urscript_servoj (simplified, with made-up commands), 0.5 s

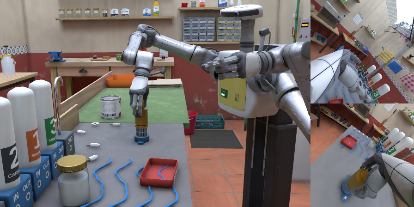R joints 105 55 -97 106 -84 37 -161, 555 -10 130, 0 0 -100, 58 81 0, 64, tips 12 11 134, 26 91 136, 6 91 136, -11 45 65. L joints 9 57 52 134 -120 78 -76, 484 420 366, 83 -55 -11, -56 -83 0, 73, tips 9 10 133, 17 -112 134, 7 -47 81, -11 -44 72. Torso joints 666. Base. Camera 900 1162 457, -32 -92 -23, -94 33 -1
right: servoj([1.8312, 0.9635, -1.7003, 1.8491, -1.4574, 0.6413, -2.8105])
right: rq_move(97)
right: set_thumb([0.012, 0.011, 0.134])
right: set_index([0.026, 0.091, 0.136])
right: set_middle([0.006, 0.091, 0.136])
right: set_ring([-0.011, 0.045, 0.065])
left: servoj([0.1531, 0.9897, 0.9117, 2.3398, -2.0972, 1.3663, -1.3266])
left: rq_move(74)
left: set_thumb([0.009, 0.010, 0.133])
left: set_index([0.017, -0.112, 0.134])
left: set_middle([0.007, -0.047, 0.081])
left: set_ring([-0.011, -0.044, 0.072])
set_torso([0.666])
set_base([0.000, 0.000, 0.0000])

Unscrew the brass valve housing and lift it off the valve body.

right: servoj([1.9776, 0.8523, -1.7336, 1.9412, -1.8292, 0.9403, -1.8158])
right: rq_move(100)
right: set_middle([0.007, 0.091, 0.136])
right: set_ring([-0.011, 0.044, 0.071])
left: servoj([0.1530, 0.9889, 0.9106, 2.3395, -2.0981, 1.3654, -1.3273])
left: set_index([0.017, -0.112, 0.135])
set_base([0.000, 0.000, 0.0004])
